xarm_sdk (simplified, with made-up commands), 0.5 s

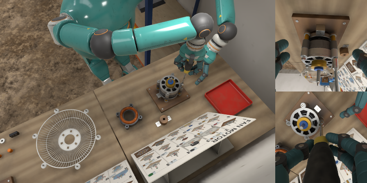R 553 35 247, 0 1 -100, 83 56 1, 15, tips 0 -17 145, 12 15 145, -12 16 146. L 533 111 125, -12 -56 -82, 97 -23 1, 105, tips 0 61 146, 12 -60 147, -12 -61 147. Base. Camera 777 -405 930, -37 29 -88, 66 75 -3
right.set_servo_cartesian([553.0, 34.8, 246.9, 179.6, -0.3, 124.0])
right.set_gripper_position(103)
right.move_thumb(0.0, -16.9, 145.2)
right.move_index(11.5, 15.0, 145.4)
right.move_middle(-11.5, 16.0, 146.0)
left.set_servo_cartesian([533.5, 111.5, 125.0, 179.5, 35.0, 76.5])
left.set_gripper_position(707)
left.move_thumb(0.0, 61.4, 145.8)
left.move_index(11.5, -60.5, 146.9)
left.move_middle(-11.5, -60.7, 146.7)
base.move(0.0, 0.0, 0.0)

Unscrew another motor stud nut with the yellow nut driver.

right.set_servo_cartesian([554.8, 36.1, 247.1, 179.7, 0.2, 191.8])
right.set_gripper_position(3)
right.move_thumb(0.0, 5.4, 135.0)
right.move_index(11.5, -3.0, 137.4)
right.move_middle(-11.5, -2.1, 138.0)
left.set_servo_cartesian([533.5, 111.3, 125.4, 179.4, 35.0, 76.5])
left.set_gripper_position(711)
left.move_thumb(0.0, 62.2, 145.9)
left.move_index(11.5, -60.6, 146.7)
left.move_middle(-11.5, -60.9, 147.0)
base.move(-0.2, 0.0, 0.0)
